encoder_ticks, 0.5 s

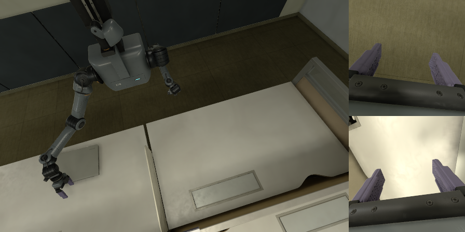R joints 27 34 29 51 -54 -50 -73, 583 -632 837, 54 -2 -84, -84 3 -54, 94. L joints -63 -2 8 130 16 -99 -23, -42 308 751, -52 0 -85, 0 100 0, 94. Torso joints 431. Base. Camera 860 180 2000, -46 4 -89, 27 96 -9
2354,2437,2379,2633,1435,1483,1222,94,1331,2025,2140,3531,2225,919,1783,94,431,0,0,2048

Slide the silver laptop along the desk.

2306,2435,2360,2598,1490,1561,1180,94,1331,2024,2140,3531,2225,920,1783,94,431,0,0,2048
